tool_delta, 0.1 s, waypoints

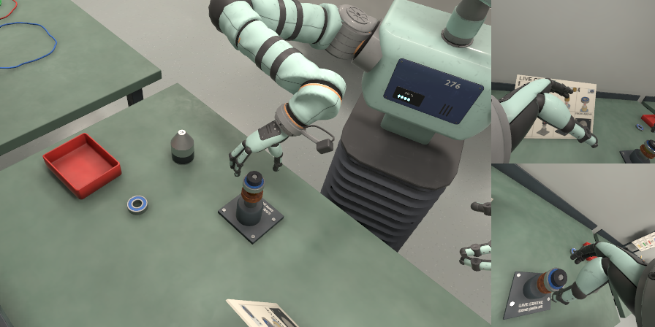R 75 623 533, 0 100 0, -99 0 -15, 67, tips 13 0 104, 20 79 106, 6 80 106. L 355 458 300, -74 54 39, 51 8 86, 81, tips 13 10 103, 18 -89 104, 3 -89 105. Base. Camera 806, 6 75 66, 100 -8 0

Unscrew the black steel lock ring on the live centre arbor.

R500500504500501500501t500499501m500501500 L501500501500500500500 B500500500
